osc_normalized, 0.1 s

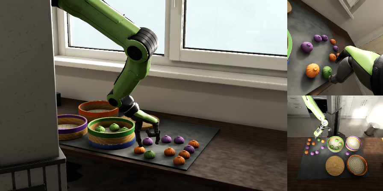R 41 -501 71, -21 -2 -98, -13 -99 5, 32, tips 15 14 125, 15 79 126, 6 44 74, -10 40 66. Camera -1253 105 668, 88 -39 -28, -41 -91 1

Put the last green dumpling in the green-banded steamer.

[-0.007, -0.004, -0.012, 0.006, -0.011, 0.012, 0.33, 0.000, 0.000, 0.000, 0.000, 0.000, 0.000, 0.000, 0.000, 0.000, 0.000, 0.000, 0.000]
